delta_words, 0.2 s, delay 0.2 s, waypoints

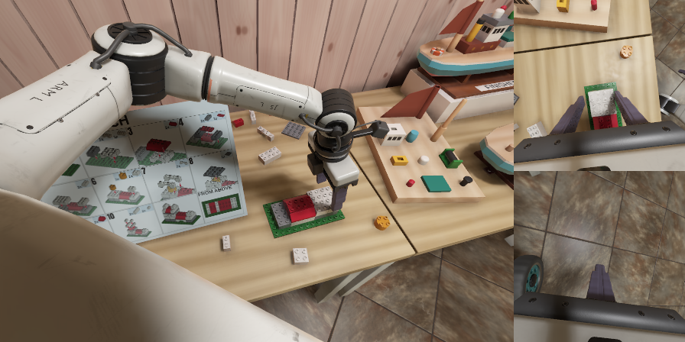R 385 972 -252, 32 94 6, 85 -26 -45, 0. L 177 500 326, 20 98 6, 27 0 -96, 72. Base. Head 25 52. Camera 1305, 0 79 62, 100 0 0

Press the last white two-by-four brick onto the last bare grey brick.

R away 1 L left 39 up 24 away 47 tipaway 2 cw 20 tipleft 4 open 8 B500500501 E498499
